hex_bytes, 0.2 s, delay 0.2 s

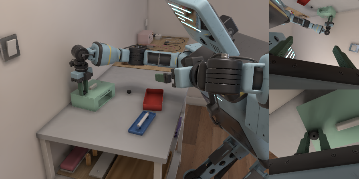R -266 588 1220, 0 100 1, 53 0 85, 24. L 122 277 682, -28 34 90, -95 1 -30, 110. Base. Camera 683, 0 43 90, 100 0 0

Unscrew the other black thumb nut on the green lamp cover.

7FC7F57FF8057F82B0FEE800800800800800800000800800800
